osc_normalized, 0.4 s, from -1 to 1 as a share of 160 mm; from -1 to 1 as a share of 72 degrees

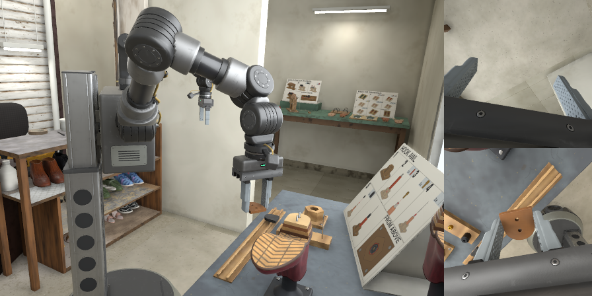R 325 -619 959, 0 0 -100, -99 -16 0, 43. L 446 384 988, 0 0 -100, 0 100 0, 110. Base. Camera 24 -1283 1281, 29 92 -25, 96 -29 4

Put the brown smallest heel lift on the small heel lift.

[0.110, -0.364, 0.319, 0.007, 0.001, -0.447, 0.43, 0.000, 0.000, 0.000, 0.000, 0.000, 0.000, -1.00, 0.000, 0.000, 0.000]
